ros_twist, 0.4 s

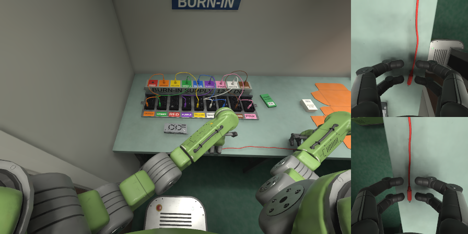R 404 -628 12, 0 0 -100, 100 -5 0, 20, tips 19 -18 130, 18 18 130, -18 18 131, -18 -18 130. L 414 -188 15, 0 0 -100, -100 -1 0, 21, tips 19 19 131, 18 -18 131, -18 -19 131, -18 19 131. Base. Camera 105 -2 720, 57 2 -82, 2 -100 0

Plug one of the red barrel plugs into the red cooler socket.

right_twist: {linear: {x: 0.000, y: 0.000, z: -0.010}, angular: {x: 0.00, y: 0.00, z: 0.01}}
right_gripper: {position: 0.020}
right_thumb: {thumb_x: 0.000, thumb_y: 0.000, thumb_z: 0.000}
right_index: {index_x: 0.000, index_y: 0.000, index_z: 0.000}
right_middle: {middle_x: 0.000, middle_y: 0.000, middle_z: 0.000}
right_ring: {ring_x: 0.000, ring_y: 0.000, ring_z: 0.000}
left_twist: {linear: {x: -0.013, y: 0.023, z: -0.015}, angular: {x: -0.01, y: 0.00, z: -0.05}}
left_gripper: {position: 0.022}
left_thumb: {thumb_x: 0.000, thumb_y: 0.000, thumb_z: 0.000}
left_index: {index_x: 0.000, index_y: 0.000, index_z: 0.000}
left_middle: {middle_x: 0.000, middle_y: 0.000, middle_z: 0.000}
left_ring: {ring_x: 0.000, ring_y: 0.000, ring_z: 0.000}
cmd_vel: {linear: {x: 0.000, y: 0.000}, angular: {z: 0.000}}
